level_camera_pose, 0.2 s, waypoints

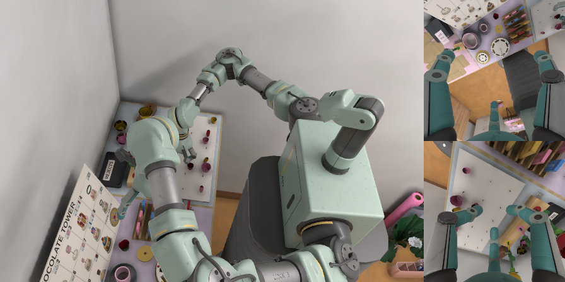R -4 1128 795, 0 100 0, -98 0 17, 49, tips 0 -32 147, 29 16 147, -28 16 146. L -49 771 419, 0 100 0, 4 0 100, 142, tips 0 82 147, 71 -41 147, -71 -41 147. Base. Camera 1291, 9 78 62, 99 -11 0
R499782449500600500402500517049t500500500i500500500m500500500 L488693355500600500504500600142t500500500i500500500m500500500 B500500500

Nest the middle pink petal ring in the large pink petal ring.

R513791449500600500404500529050t500499500m500501500
